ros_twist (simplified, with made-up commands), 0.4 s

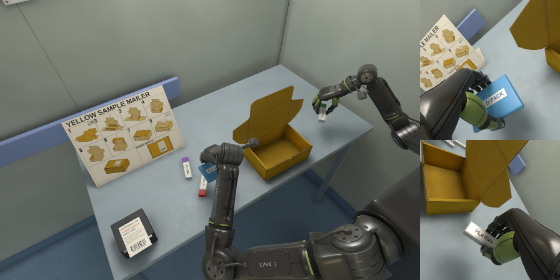R 517 -252 919, 0 2 -100, 70 71 1, 22, tips 15 27 124, 21 65 126, 4 65 126, -12 64 122, -28 60 109. L 511 294 919, 0 -1 -100, -100 0 0, 74, tips 16 -2 125, 21 -91 126, 4 -91 125, -12 -91 122, -27 -88 109. Base. Camera 38 557 1687, 59 -30 -75, -50 -86 -5

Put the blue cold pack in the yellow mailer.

right_twist: {linear: {x: 0.003, y: 0.000, z: -0.001}, angular: {x: 0.00, y: 0.00, z: 0.00}}
right_gripper: {position: 0.008}
right_thumb: {thumb_x: -0.001, thumb_y: -0.002, thumb_z: 0.002}
right_index: {index_x: 0.000, index_y: 0.000, index_z: 0.000}
right_middle: {middle_x: 0.000, middle_y: 0.000, middle_z: 0.000}
right_ring: {ring_x: 0.000, ring_y: 0.000, ring_z: 0.000}
right_little: {little_x: 0.003, little_y: -0.002, little_z: 0.000}
left_twist: {linear: {x: -0.043, y: -0.214, z: 0.001}, angular: {x: 0.00, y: 0.01, z: -0.02}}
left_gripper: {position: 0.060}
left_thumb: {thumb_x: 0.000, thumb_y: 0.000, thumb_z: 0.000}
left_index: {index_x: 0.000, index_y: 0.000, index_z: 0.000}
left_middle: {middle_x: 0.000, middle_y: 0.000, middle_z: 0.000}
left_ring: {ring_x: 0.000, ring_y: 0.000, ring_z: 0.000}
left_little: {little_x: 0.000, little_y: 0.000, little_z: 0.000}
cmd_vel: {linear: {x: 0.000, y: 0.000}, angular: {z: 0.000}}
